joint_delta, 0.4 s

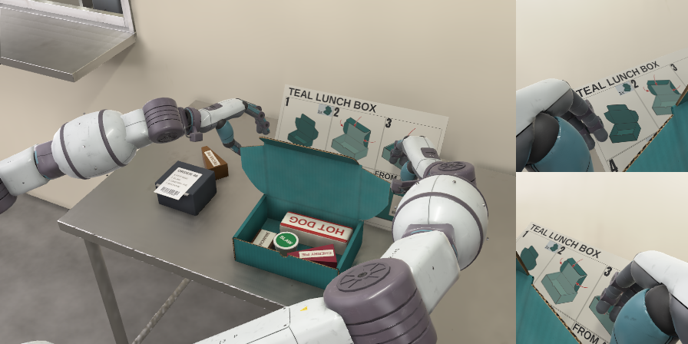R joints -11 124 25 71 14 29 112, 930 -523 188, 38 39 -84, 85 20 48, 50, tips 21 23 153, 30 93 155, 6 93 155. L joints 117 21 -70 85 45 -46 54, 951 -159 188, 33 -45 -83, -83 29 -48, 50, tips 21 -23 153, 30 -94 155, 6 -93 154. Torso joints 273. Base. Camera -169 -669 1023, 73 33 -61, 38 -93 -5

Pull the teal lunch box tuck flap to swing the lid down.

R583483436591469426531501t500500500 L502502496557450426565501t500500500i500500500m500500500 T499 B500500500
